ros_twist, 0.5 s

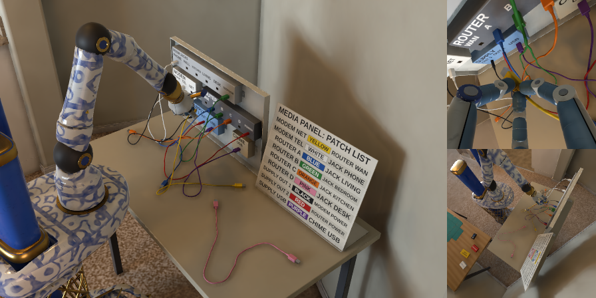R 572 9 1012, 58 14 -80, -76 -25 -59, 6, tips 0 -18 147, 9 1 142, -6 0 141. Base. Camera -569 -1078 2030, 62 50 -60, 63 -78 0

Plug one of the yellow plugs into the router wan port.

twist: {linear: {x: 0.138, y: 0.138, z: -0.059}, angular: {x: -0.07, y: -0.22, z: -0.82}}
gripper: {position: 0.000}
thumb: {thumb_x: 0.000, thumb_y: 0.000, thumb_z: 0.000}
index: {index_x: 0.000, index_y: 0.000, index_z: 0.000}
middle: {middle_x: 0.000, middle_y: 0.000, middle_z: 0.000}
cmd_vel: {linear: {x: 0.000, y: 0.000}, angular: {z: 0.000}}
